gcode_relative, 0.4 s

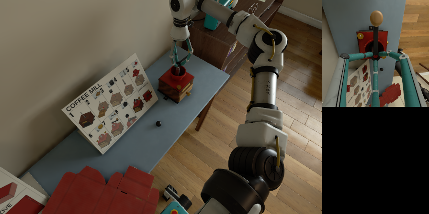R 554 -486 217, -13 5 -99, -90 41 14, 20, tips 0 -15 198, 14 10 199, -14 9 199. Base. Camera 129 77 919, 36 -38 -85, -70 -72 3

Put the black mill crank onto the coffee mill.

G91 G1 X0.9 Y-1.1 Z-12.8 A0.3 B1.4 C0.0 S35.2
